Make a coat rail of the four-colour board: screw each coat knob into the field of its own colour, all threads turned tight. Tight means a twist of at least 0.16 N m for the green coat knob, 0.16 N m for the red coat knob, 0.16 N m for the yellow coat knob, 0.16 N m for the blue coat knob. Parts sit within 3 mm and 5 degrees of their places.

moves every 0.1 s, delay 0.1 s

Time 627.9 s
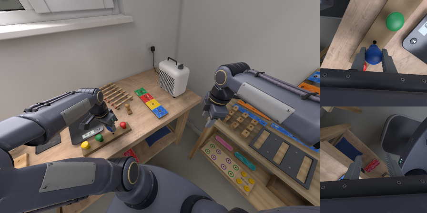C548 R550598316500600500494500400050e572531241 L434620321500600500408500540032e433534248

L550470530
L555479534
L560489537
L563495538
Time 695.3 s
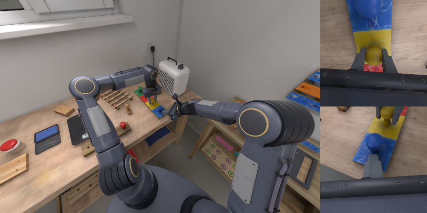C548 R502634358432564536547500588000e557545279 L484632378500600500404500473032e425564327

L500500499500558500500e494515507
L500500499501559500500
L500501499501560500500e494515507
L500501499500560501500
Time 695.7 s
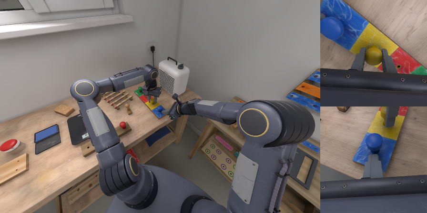C548 R502634358432564536547500588000e557545279 L484632378500600500421500562032e423570329

L500501499500559501500e496515508
L500501499500559500500
L500501499500558500500e496515506
L500501499501558500500
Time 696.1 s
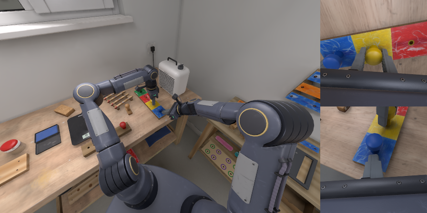C548 R502634358432564536547500588000e557545279 L484632378500600500482500598032e421576332

L500501499500559500500e497515506
L500501499500559500500
L500501499501559500500e498515506
L500501499501559500500
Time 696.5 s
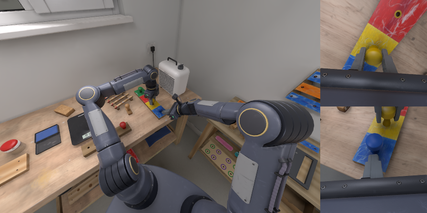C548 R502634358432563536547500588000e557545279 L484632378500600500569500572032e420581334

L500501499501558500500e499514505
L500501499500548500500
L501501499500537500500
L501500499500522500500
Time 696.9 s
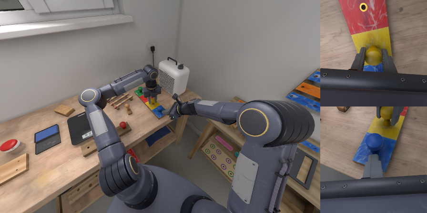C548 R502634358432564536547500588000e557545279 L484632378500600500597500522032e420584335

hold
hold
hold
L500500499500500500510
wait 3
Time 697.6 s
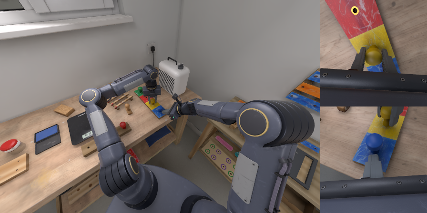C548 R502634358432564536547500588000e557545279 L484632378500600500599500515032e420585335

hold
hold
L501499499501493500500
L501499499501481500500e500499500
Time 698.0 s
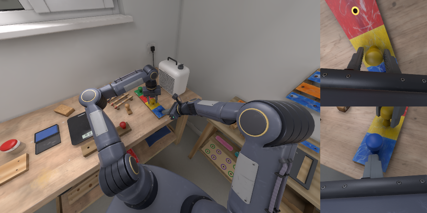C548 R502634358432564536547500588000e557545279 L484632378500600500599500516042e420584335

L501499499500465500500
L501499498500452500500e501493498
L501499499500444500500
L500499499500442500500e502490496
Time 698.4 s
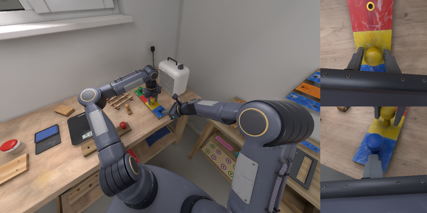C548 R502634358432564536547500588000e557545279 L484633378500600500577500564042e420582334

L500499499500441500500
L500499499500441500500e502489496
L501498499500441500500
L501499499500440500500e503488495
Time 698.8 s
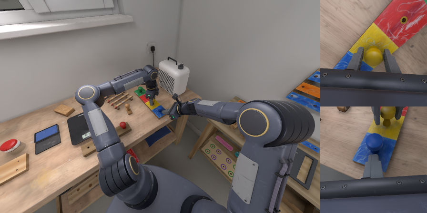C548 R502634358432564536547500588000e557545279 L484633378500600500494500600042e421576332

L501499499500441500500
L500499499500442500500e503489495
L500499499500441500500
L500499499500441500500e504488495
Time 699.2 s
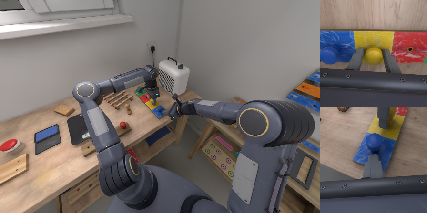C548 R502634358432564536547500588000e557545279 L484632378500600500430500571042e423571330

L501499498500440500500
L501499499501440500500e505489495
L500499499501440500500
L501499499500442500500
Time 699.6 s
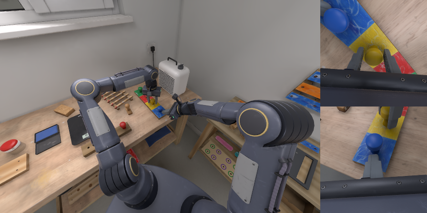C548 R502634358432564536547500588000e557545279 L484633378500600500400500495042e425566328

L501499499500441500500e507488495
L501499499500441500500
L500499499500441499500e506490495
L500498499500441499500
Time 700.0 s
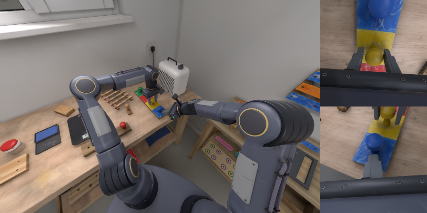C548 R502634358432564536547500588000e557545279 L484633378500600500436500423042e428561325

L500499499500441500500e507491495
L500499499500440500500
L501499499500446500500
L500498499501455500500e506493496
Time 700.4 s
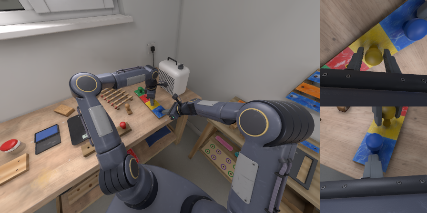C548 R502634358432564536547500588000e557545279 L484633378500600500514500401042e432556323

L500499499500470500460
L500500499500485500460
L501499499500496500460
hold
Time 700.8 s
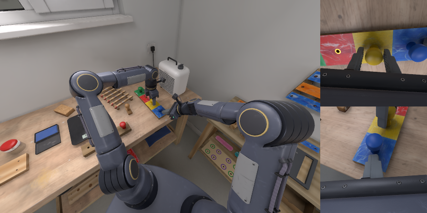C548 R502634358432564536547500588000e557545279 L484632378500600500548500412042e432555322

L500499499500501500464
hold
L500499499500507500500
L500500499500520500500
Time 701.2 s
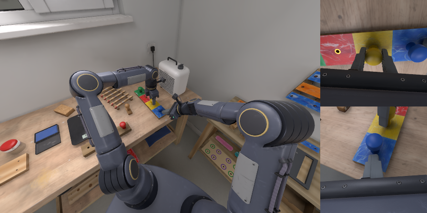C548 R502634358432564536547500588000e557545279 L484632378500600500547500412032e432555322

L500500499500535500500
L500501499500548500500e493510506
L500501499501556500500
L500501499500559500500e491513507
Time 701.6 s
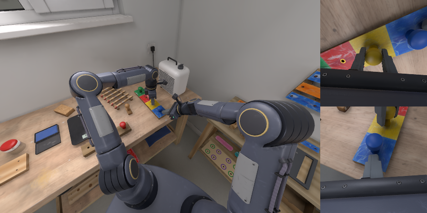C548 R502634358432564536547500588000e557545279 L484632378500600500495500400032e430558324

L500501499500559500500
L500501499501559500500e491514507
L500501499501558500500
L500501499500559500500e492514507
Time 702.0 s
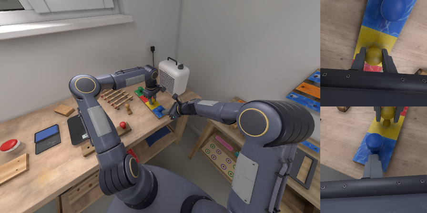C548 R502634358432563536547500588000e557545279 L484632378500600500423500436032e426563326

L500501499500560500500
L501501499500559500500e493515507
L501501499500559500500
L501501499500560500500e494516507
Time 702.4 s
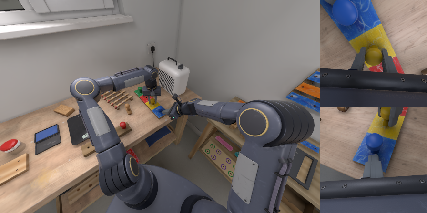C548 R502634358432563536547500588000e557545279 L484632378500600500401500514032e424568329

L500501499500559500500
L500501499500559500500e494516507
L500501499500560500500
L501501499500559500500e496516507
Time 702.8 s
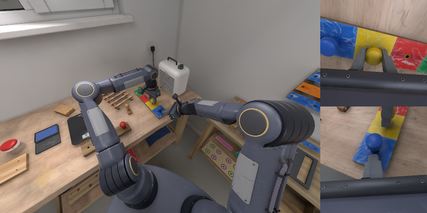C548 R502634358432564536547500588000e557545279 L484633378500600500452500588032e422574331

L501501499500560500500
L501501499500558500500e497515506
L501501499500558500500
L501501499500559500500e498515506
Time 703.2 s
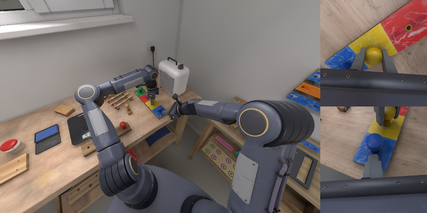C548 R502634358432564536547500588000e557545279 L484633378500600500534500594032e421579333

L501501499500559500500
L501501499500559500500e498514505
L501501499500553500500
L501501499500545500500e499511504
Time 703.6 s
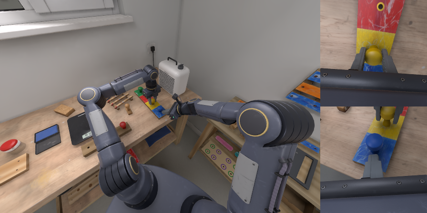C548 R502634358432564536547500588000e557545279 L484633378500600500588500548032e420584335

L501501499500529500500
L500501499500515500500
hold
hold
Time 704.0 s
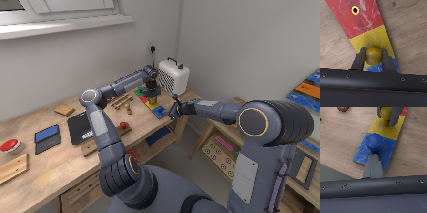C548 R502634358432564536547500588000e557545279 L484633378500600500599500515032e420585336

L501501499500500500510
hold
hold
hold
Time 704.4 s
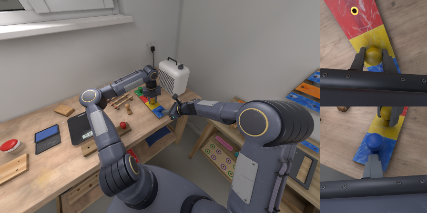C548 R502634358432564536547500588000e557545279 L484633378500600500599500514042e420586336

L500499498500497500500
L500498498500486500500
L500499499500473500500e501496499
L501499499500458500500
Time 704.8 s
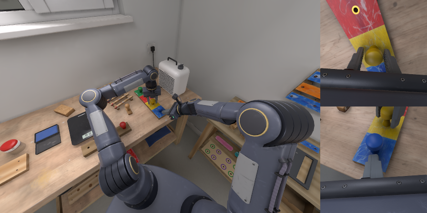C548 R502634358432564536547500588000e557545279 L484633378500600500596500527042e420584335

L501499499500448500500e501492497
L501498499501442500500
L501499499500442500500e502490496
L500499499500441500500
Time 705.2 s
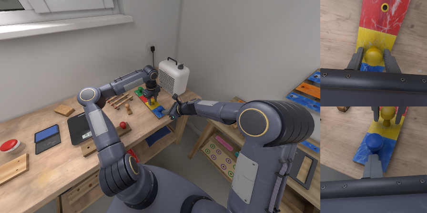C548 R502634358432564536547500588000e557545279 L484633378500600500553500585042e420580333

L500499499500441500500e502489496
L500499499500441500500
L501499499500442500500e503489496
L501499499500442500500
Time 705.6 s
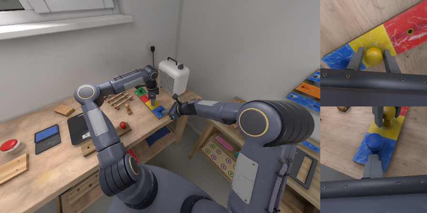C548 R502634358432564536547500588000e557545279 L484633378500600500473500596042e422575331

L501499499500442500500e504488495
L500499499500441500500
L500499499500441500500e504488494
L501499498500441500500
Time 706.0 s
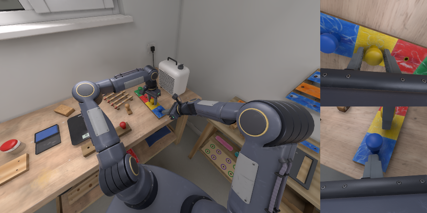C548 R502634358432564536547500588000e557545279 L484633378500600500406500535042e424569329

L500499498500442500500e505489495
L500498499500440500500
L500499499500440500500e506489495
L501499499500442500500
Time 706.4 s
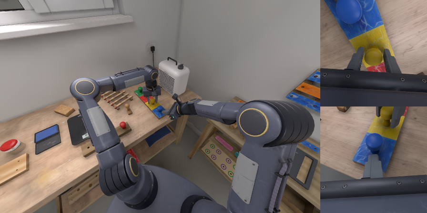C548 R502634358432564536547500588000e557545279 L484633378500600500410500456042e426564327

L501499499500441500500e507490495
L501499499501441500500
L500499499501441500500e507490495
L500499499500441500500
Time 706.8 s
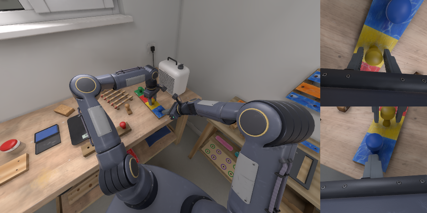C548 R502634358432564536547500588000e557545279 L484633378500600500463500407042e429559324

L500499499500443499500
L501499499500450500500e507492496
L501499499500463500460
L500499499500479500460
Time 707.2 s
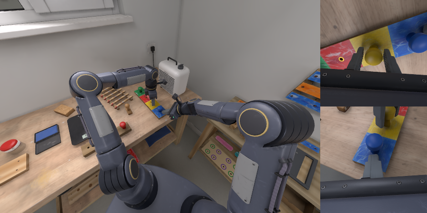C548 R502634358432564536547500588000e557545279 L484633378500600500541500409042e432556323

L500499499501492500460
hold
hold
L500499499500501500467
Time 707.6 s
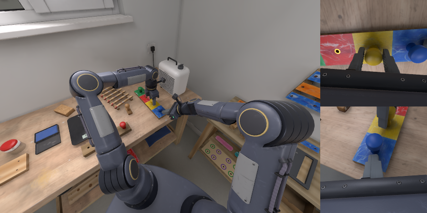C548 R502634358432564536547500588000e557545279 L484633378500600500548500412032e432555322

L500499499500503500500
L500500499500514500500
L500500499500529500500e495507505
L500501499500545500500
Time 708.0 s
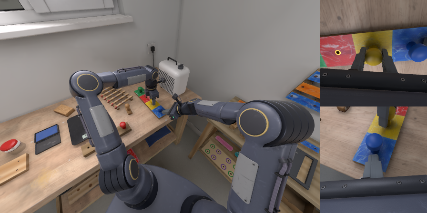C548 R502634358432564536547500588000e557545279 L484633378500600500536500407032e431556323

L500501499500557500500e492512507
L500501499500562501500
L500501499500563501500e491515508
L500501499500562500500
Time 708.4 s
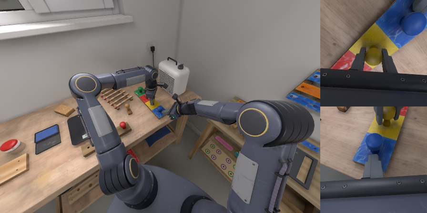C548 R502634358432564536547500588000e557545279 L484633378500600500459500409032e428560325

L500501499500564500500e491516508
L500501499500564500500
L500501499500564500500e493516508
L500501499500563500500
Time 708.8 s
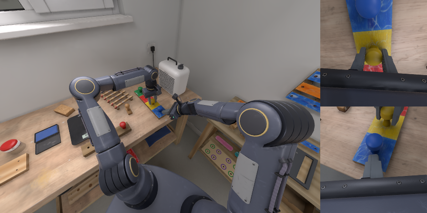C548 R502634358432563536547500588000e557545279 L484633378500600500403500474032e425566328

L500501499500562500500e494516508
L500501499500564501500
L501501499500564501500e495517508
L501501499500563500500
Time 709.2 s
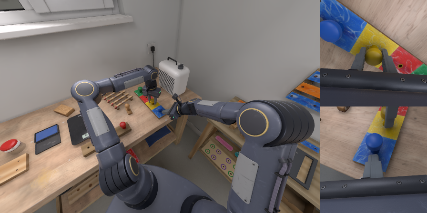C548 R502634358432564536547500588000e557545279 L484633378500600500419500558032e422572330

L501501499500564500500e495517507
L501501499501564500500
L501501499501565500500e497516507
L501501499501563500500
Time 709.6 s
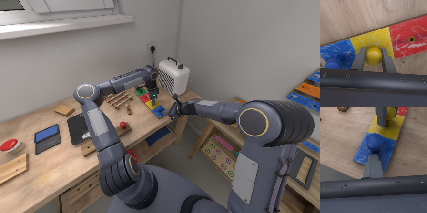C548 R502634358432564536547500588000e557545279 L484633378500600500495500600032e421577333

L501501499501562500500e497516506
L501501499501564500500
L501501499500561500500e498515505
L501501499500550500500
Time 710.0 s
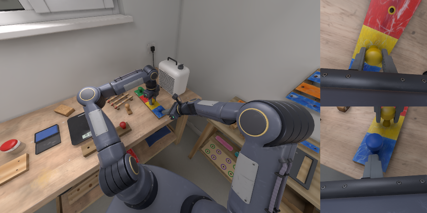C548 R502634358432564536547500588000e557545279 L484633378500600500574500568032e420583335

L501501499500540500500
L501501499500528500500e499507502
L501501499500518500500
L501501499500512500500
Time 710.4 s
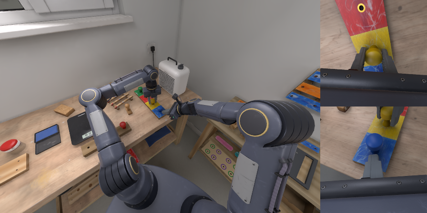C548 R502634358432564536547500588000e557545279 L484633378500600500597500524032e420585336

L501501498500507500500
L501500498500504500500
hold
hold
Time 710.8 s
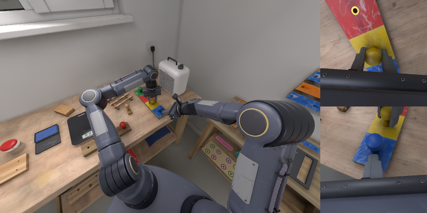C548 R502634358432564536547500588000e557545279 L484633378500600500599500516032e420585336

L501500498500501500518
hold
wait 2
L500500499
hold
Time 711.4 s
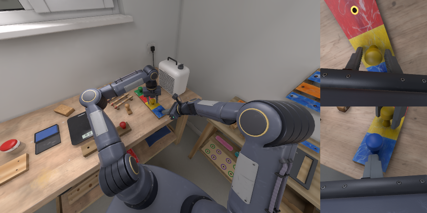C548 R502634358432564536547500588000e557545279 L484633378500600500599500515050e420585336

L500498499
L501493499
L501487499500499500500e503488497
L500478498500493500500e504478493
